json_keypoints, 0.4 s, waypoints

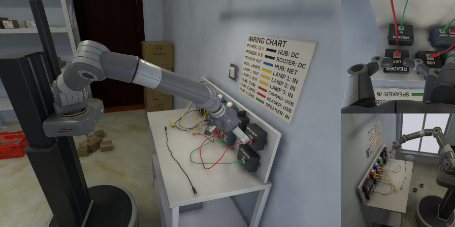R 839 -183 211, 65 14 -75, -20 98 1, 22, tips 0 -24 158, 30 125 157, 0 21 160, -30 125 157. Camera 507 -860 671, 4 89 -45, 100 -4 -1
{"arm": {"points": [761.5, -199.6, 301.0, 843.2, -203.9, 210.8, 835.0, -162.9, 211.1], "thumb": [0.0, -23.7, 157.7], "index": [30.3, 124.9, 156.8], "middle": [0.0, 21.4, 160.3], "ring": [-30.3, 124.8, 156.9]}}

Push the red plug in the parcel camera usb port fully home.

{"arm": {"points": [767.1, -207.0, 329.4, 832.2, -206.0, 226.5, 823.0, -165.3, 229.6], "thumb": [0.0, -23.6, 157.7], "index": [30.3, 125.3, 156.4], "middle": [0.0, 21.9, 160.2], "ring": [-30.3, 124.8, 157.0]}}
